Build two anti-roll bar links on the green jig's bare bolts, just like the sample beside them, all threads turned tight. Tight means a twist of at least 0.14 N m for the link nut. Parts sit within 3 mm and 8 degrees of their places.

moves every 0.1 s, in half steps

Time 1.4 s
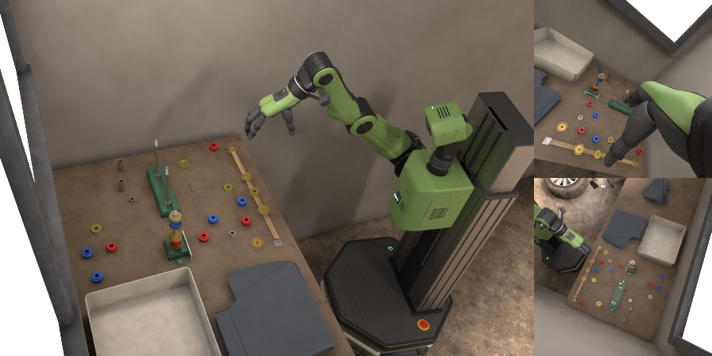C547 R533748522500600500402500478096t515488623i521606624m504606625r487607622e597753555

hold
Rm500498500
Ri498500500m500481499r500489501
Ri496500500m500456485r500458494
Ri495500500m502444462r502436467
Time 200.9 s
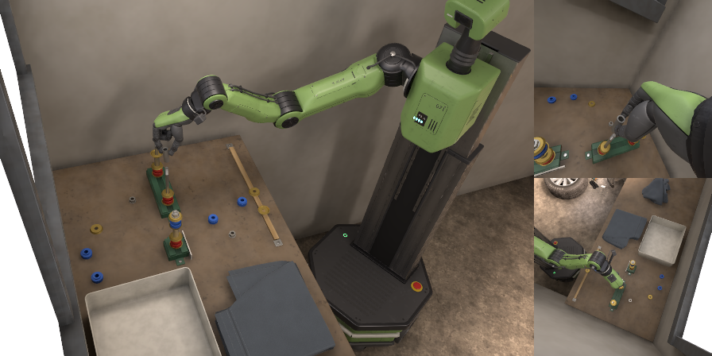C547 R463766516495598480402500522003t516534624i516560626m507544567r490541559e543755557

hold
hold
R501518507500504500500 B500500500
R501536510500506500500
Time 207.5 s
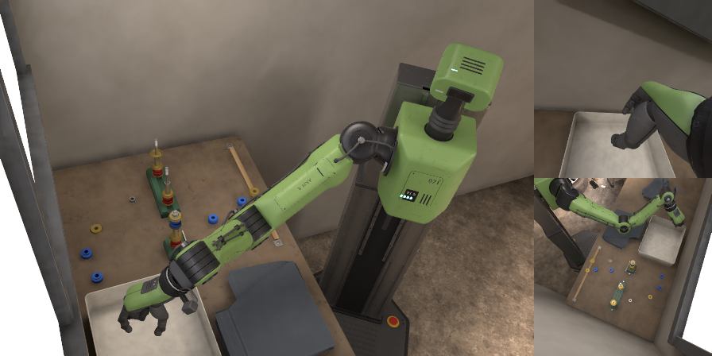C547 R468770385499598480400500504029t515516624i515577625m507544574r490540566e521762452

hold
hold
hold
hold
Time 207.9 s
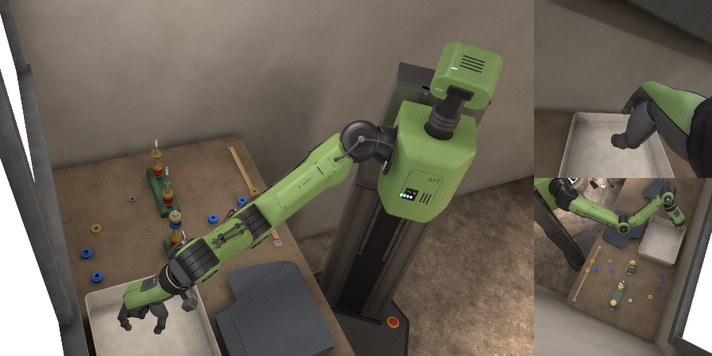C547 R468769386499598479400500504029t515516624i515577625m507544574r490540566e521762452

hold
hold
hold
R487508516501508499500
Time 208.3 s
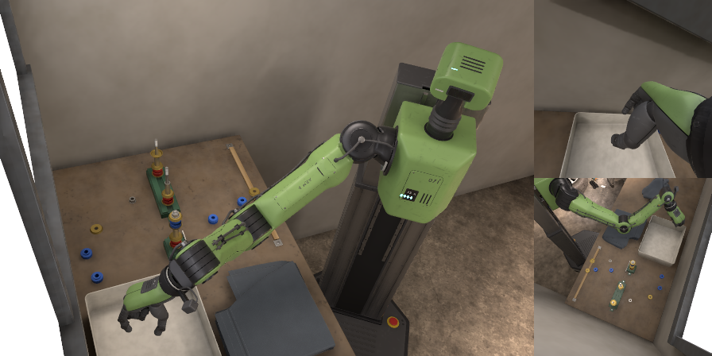C547 R468770386499598479400500504029t515516624i515577625m507544574r490540566e521762452

R474520531504518496500
R460532551506526494500
R453536564507532493500
R449540571507536493500
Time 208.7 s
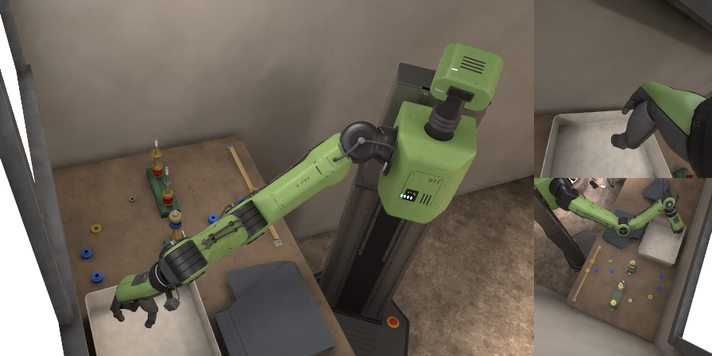C547 R461775395500599483402504521029t515516624i515577625m507544574r490540566e518762456

R447542575506538494500
R447544578507538496500
R446544579506538497500
R446544582506538500500
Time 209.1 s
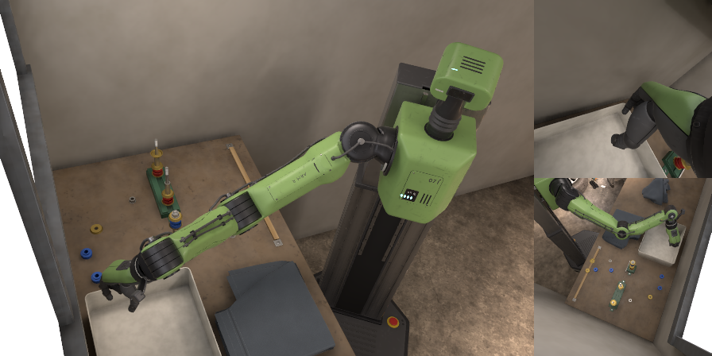C547 R450784410499599487412506547029t515516624i515577625m507544574r490540566e514760462

R447546583506538500500
R446546585504536501500
R449548585503534503500
R450552583501532504500
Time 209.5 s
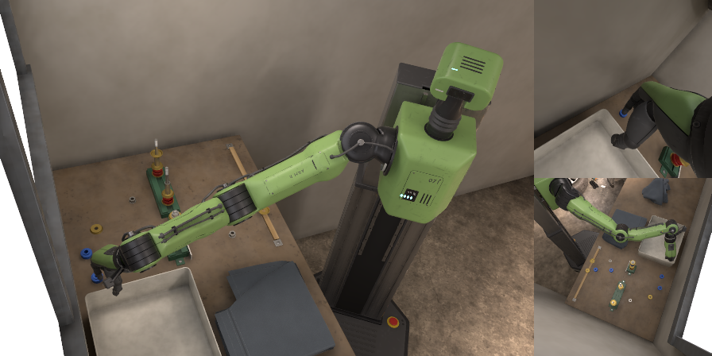C547 R438794428496599491427504568029t515516624i515577625m507544574r490540566e511758467

R452556582500532506500
R457566576500528508500
R463574568499522510500
R472576554497516511500
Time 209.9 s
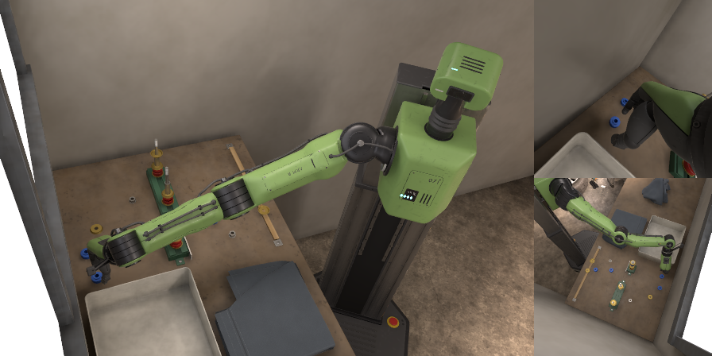C547 R428808443490599491441501581029t515516624i515577625m507544574r490540566e510758470

R479568541494512511500
R487552530496508510500
R493534518
R497516508
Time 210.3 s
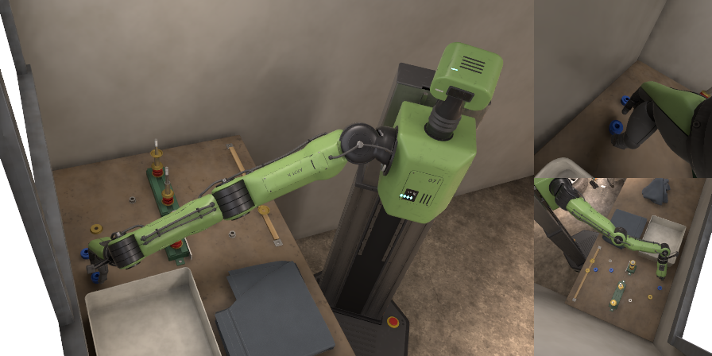C547 R425819450483598489447500585029t515516624i515577625m507544574r490540566e510760472

hold
hold
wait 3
R499498501
hold
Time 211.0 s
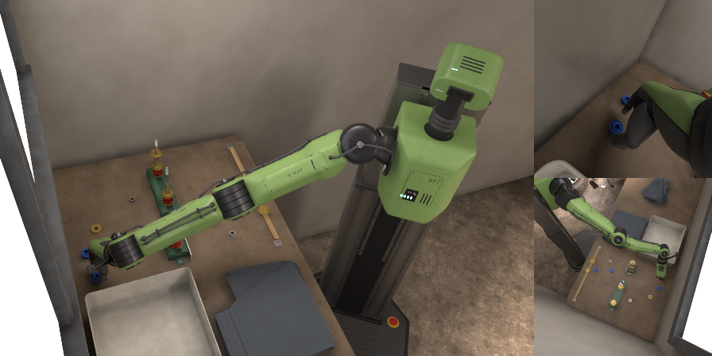C547 R424819451483598489446500584029t515516624i515577625m507544574r490540566e510760472

hold
hold
R500516500500496500500
R500530500500492500500
R500532500500490500500
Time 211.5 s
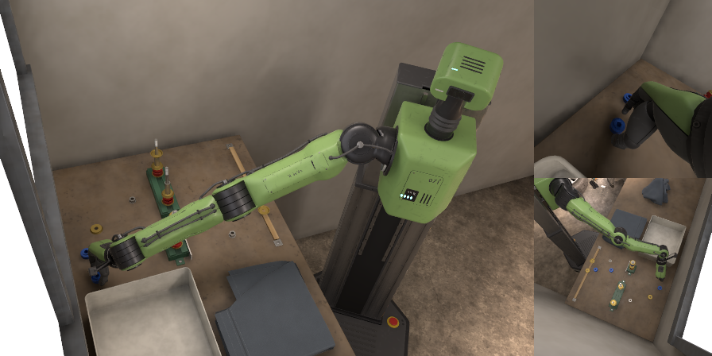C547 R424823451483598488443500582029t515516624i515577625m507544574r490540566e511761471

R499524499500492500500
R500514500
hold
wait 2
Rt499508500i500492500
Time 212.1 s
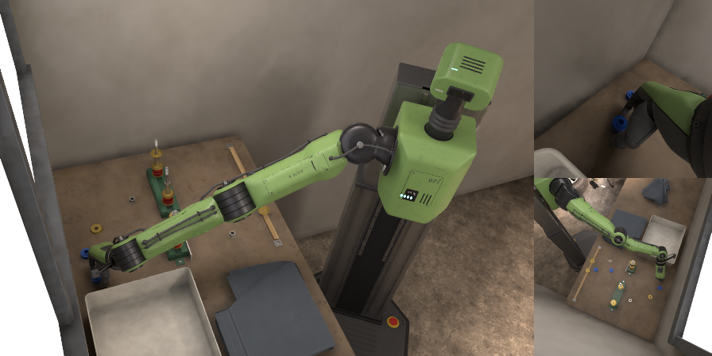C547 R424826451484598488441500581029t515516624i515577625m507544574r490540566e511761471

Rt499512500i500488500
Ri501488500
Rt500504500i500498500
Rt501502499i501496499m500500499
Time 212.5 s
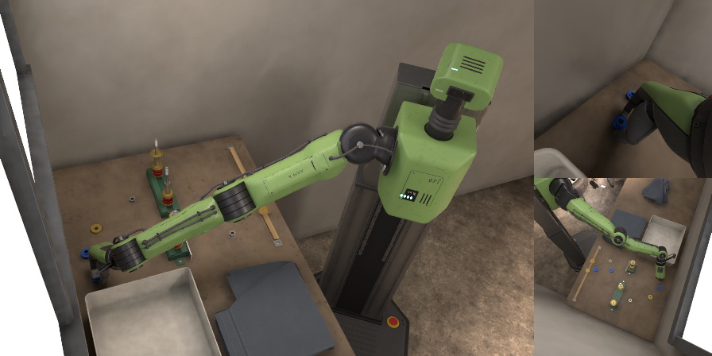C547 R424826451483598488441500581016t514525624i515568626m507544574r490540566e511761471

Rt501507498i501492497m500500497r500500497
Rt501509498i501489497
Rm500500497
R500496500t501510498m500500497r500500497
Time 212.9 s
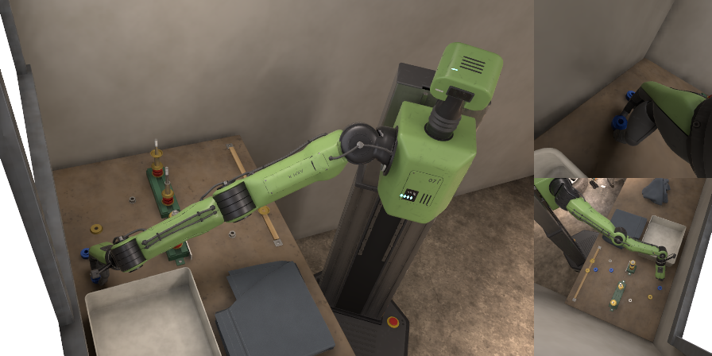C547 R424826451484598488441500581015t515526624i515566625m507544571r490540563e511761471

R500492500500502500500t501511498i501490498m500500497
R503476494500504500500m500500497r500500497
R509456483503504497500m500500497r500500497
R517434469504502496500
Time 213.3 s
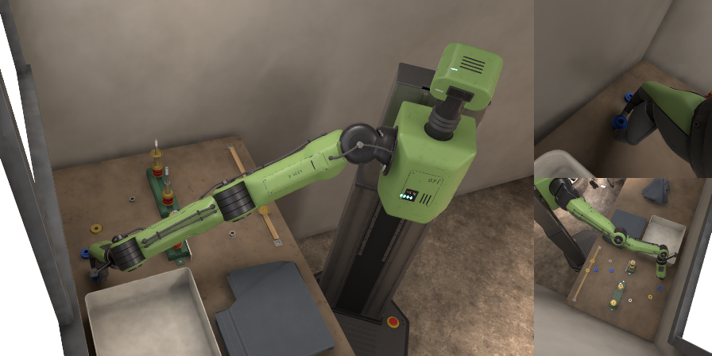C547 R425821449484598489443500582014t515526624i515567625m507544567r490540560e511761471

R526418458504502496500m500500497r500501497
R535412451503498497500
R543414444503492497500m500500497
R550426437501486499500m500501498r500501499
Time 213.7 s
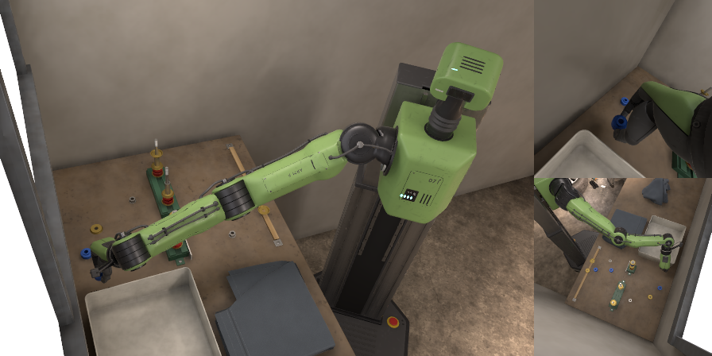C547 R432804439486599491441499581014t515526624i515567625m507544564r490541557e510760471

R557438429500480500500
R562450427500474500500
R565454424499470499500
R568458424499466499500
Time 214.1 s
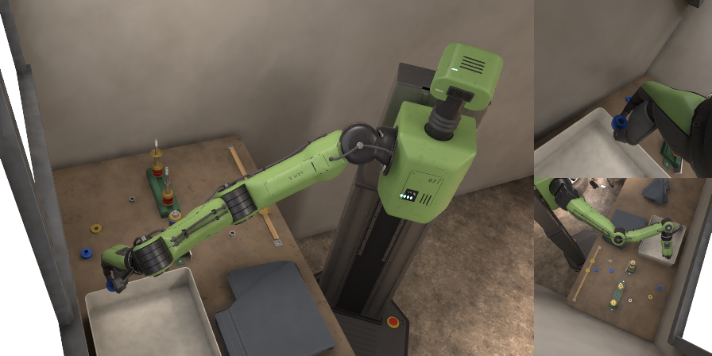C547 R444792425488599489428499570015t515526624i515567625m507545563r490542556e513763470

R568462424499464499500
R568464427499462499500
R568464429499462499500
R568466432499462499500
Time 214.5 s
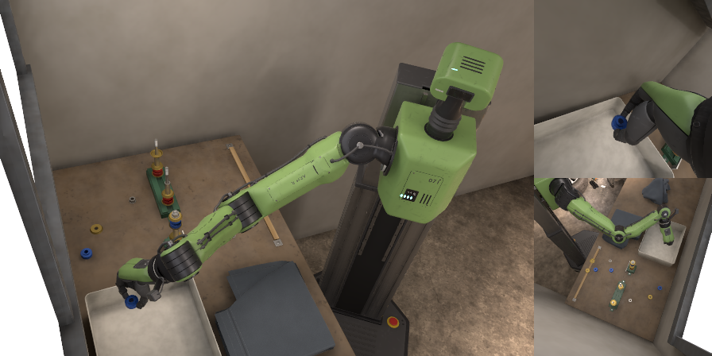C547 R459785410492598485412500548015t515526624i515567625m507545563r490542556e516767466

R568468435499462499500
R567468437497462500500
R567470437497462500500
R567470439499462499500
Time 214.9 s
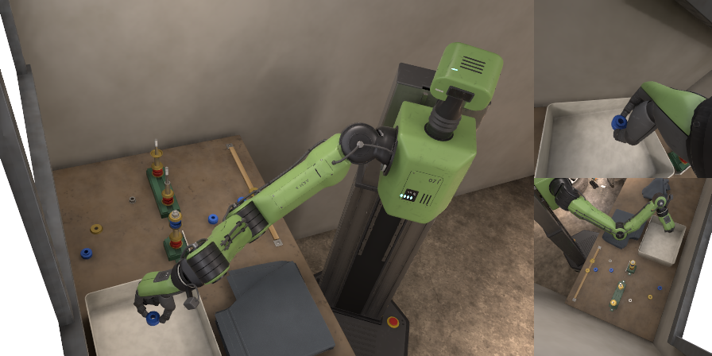C547 R473778397497598482403501522015t515526624i515567625m507545563r490542556e520769461

R568470441499462499500
R569470442497462500500
R569470442499462501500
R567470445499464501500
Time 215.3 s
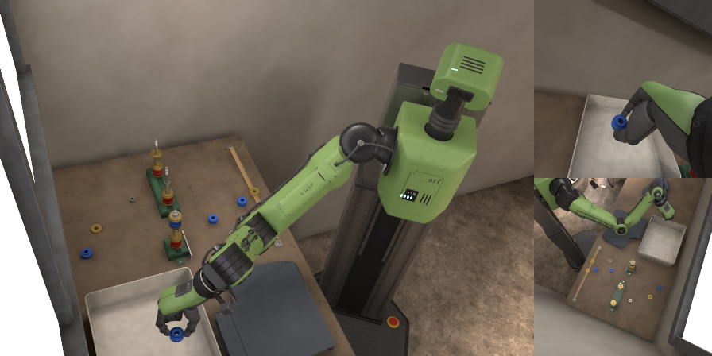C547 R487772386502598481400501495015t515526624i515567625m507545563r490542556e526771453

R561474451497466503500
R545482463497476503500
R524490482
hold
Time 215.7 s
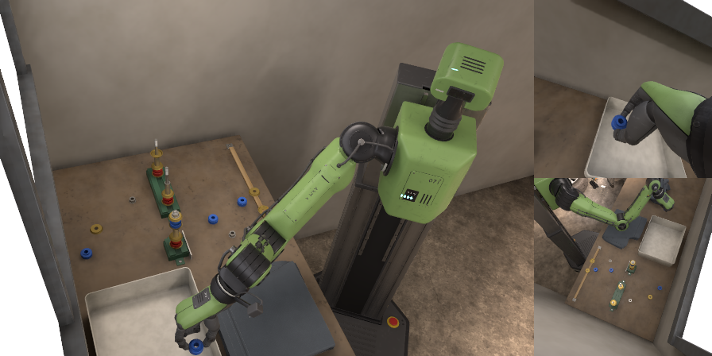C547 R497768379504598480402499478015t515526624i515567625m507545563r490542556e531771448

R501500499500500500500
hold
B497500497
B489500490
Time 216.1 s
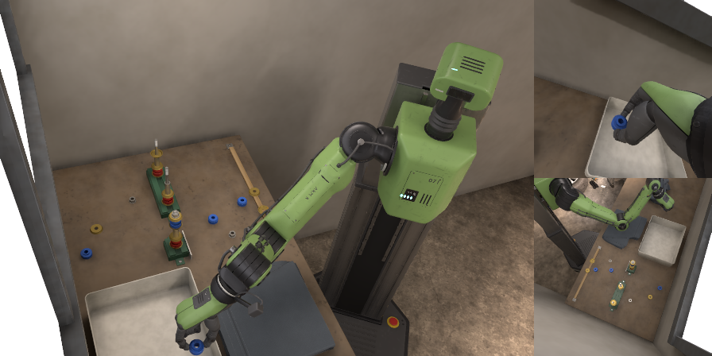C547 R496768379504598480402499478015t515526624i515567625m507545563r490542556e531771448

Rt500510497r499501499 B477500481
B465501475
R500494508 B453501470
B445501462
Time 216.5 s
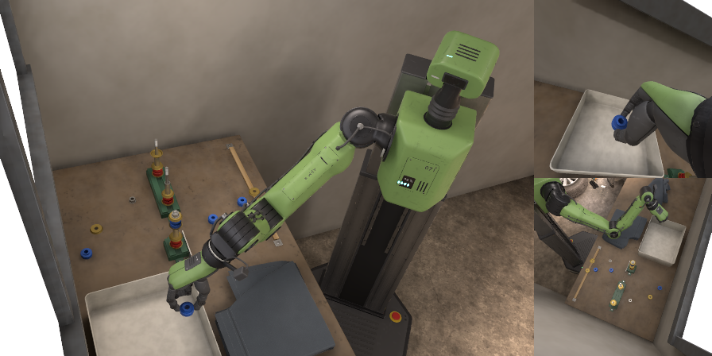C547 R489768405502598479401500488014t514526624i515567625m507545563r489543555e530771470

B438501456
B434502448
R501498504 B432502444
B432502443
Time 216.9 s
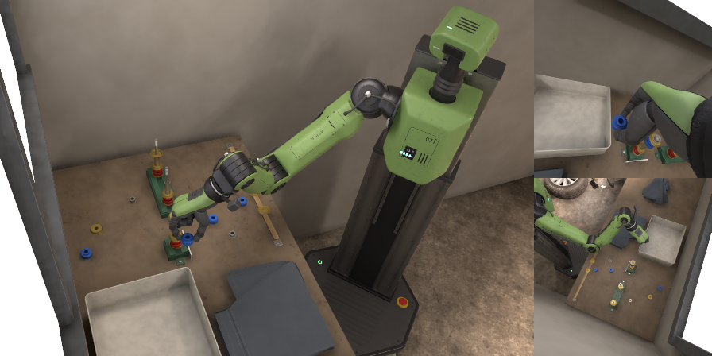C547 R484768453499598479400500503014t514526624i515567625m507545563r489543555e535771511

B435502445
B440501448
B448501454
B456500460
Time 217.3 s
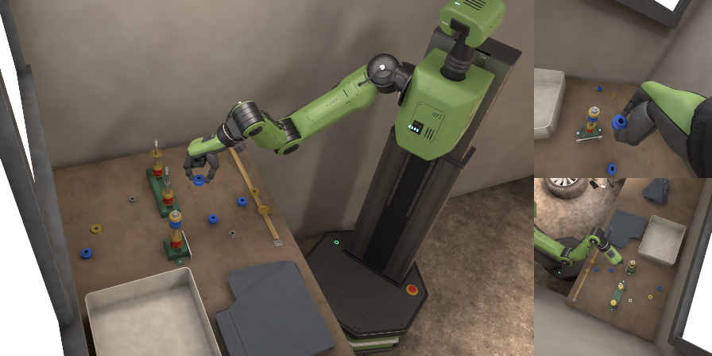C547 R488768499496598479402499517014t514526624i515567625m507545563r489543555e546771549

B467500468
B479499480
R499502496501500499500 B491499490
R497504492
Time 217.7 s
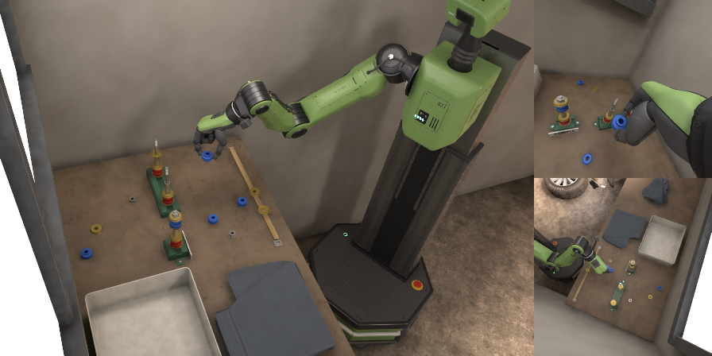C547 R491768518495598480403499523014t514526624i515567625m507545563r489543555e552771564

hold
hold
hold
hold
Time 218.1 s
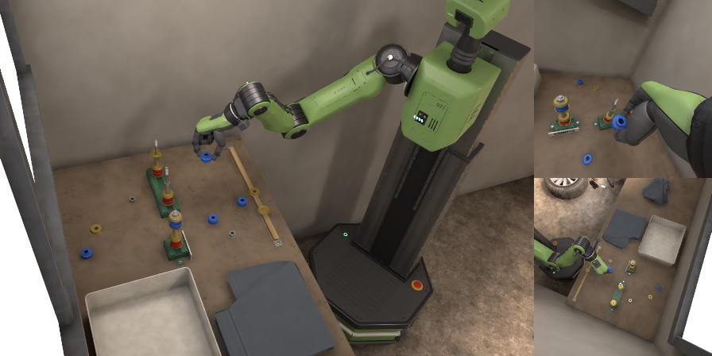C547 R490768517495598480403500524014t514526624i515567625m507545563r489543555e551771563

hold
hold
R480504511500506500500 B500500500
R459506527500512500500
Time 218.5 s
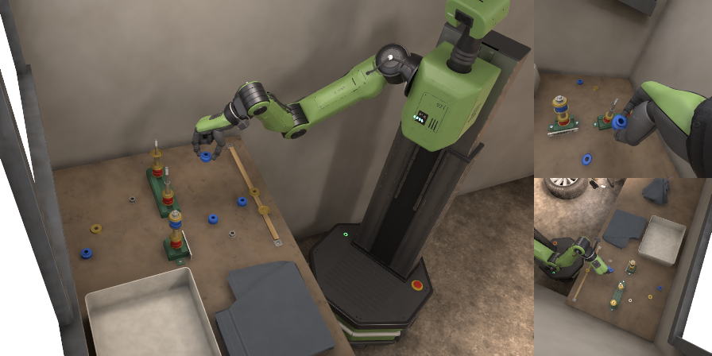C547 R489768518495598480403500525014t514526624i515567625m507545563r489543555e551771564

R436510541500518500500
R422514549500520500500
R415516556500520500500
R416516561500518500500
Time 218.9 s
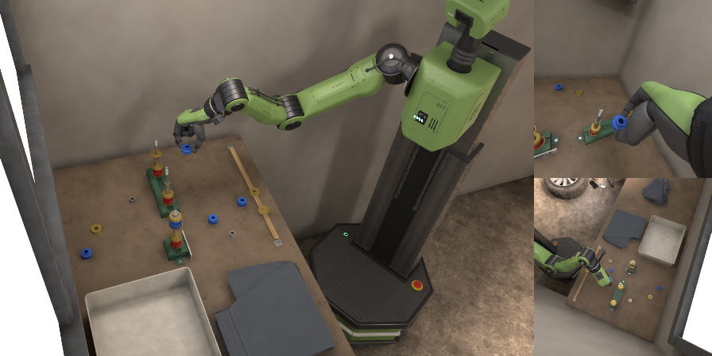C547 R474771527493598481407500538014t514526624i515567625m507545563r489543555e547765568

R416516563501516501500
R419518563500514503500
R429522559499512501500
R443524551499510501500
